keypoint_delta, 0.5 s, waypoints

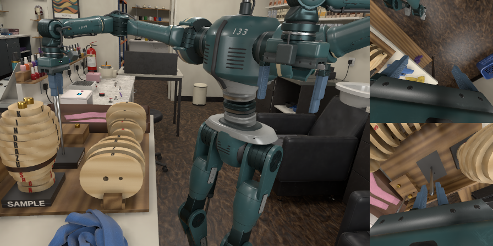R -435 242 925, -1 100 0, -13 0 -99, 22. L 223 133 555, 0 100 0, 66 0 -75, 110. Base. Camera 1324, 2 34 94, 100 -6 0

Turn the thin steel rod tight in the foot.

R500500499497500484505500518 L500500500 B500500500
